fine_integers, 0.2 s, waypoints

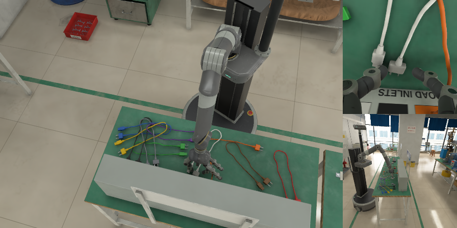R 612 236 820, 26 13 -96, -45 89 0, 46, tips 0 -35 175, 30 125 157, 0 34 178, -30 125 157. Base. Camera 1091 554 2471, -35 -35 -87, -64 77 -5
61214,23616,81999,-6624,27752,1026,4572,0,-3533,17512,3034,12470,15704,0,3369,17756,-3034,12469,15690,0,0,0

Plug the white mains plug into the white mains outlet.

61250,23715,80586,-6728,27850,1090,4684,0,-3591,17577,3034,12466,15719,0,3331,17730,-3034,12451,15666,0,0,3
